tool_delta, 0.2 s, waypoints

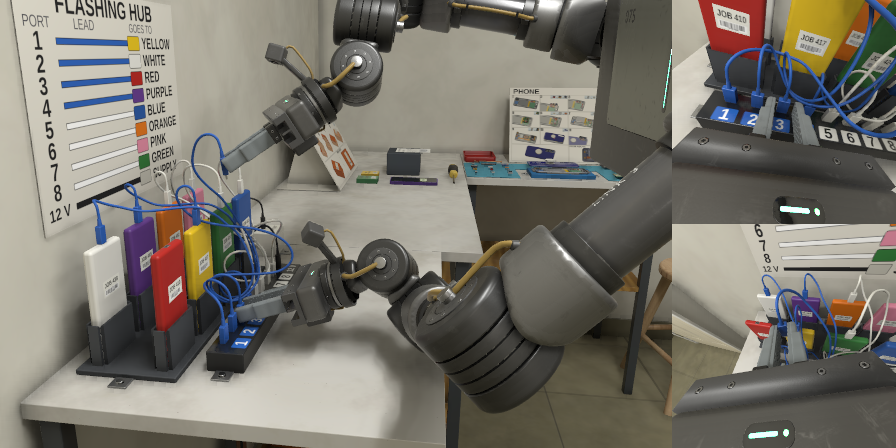R -142 141 805, -82 54 -20, -23 0 97, 11. L -124 348 781, -93 33 15, 16 0 99, 25. Base. Camera 394, 0 28 96, 100 0 0

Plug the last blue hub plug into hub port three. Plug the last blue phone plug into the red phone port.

R500500500500500500489 L500500496500501500500 B500500500
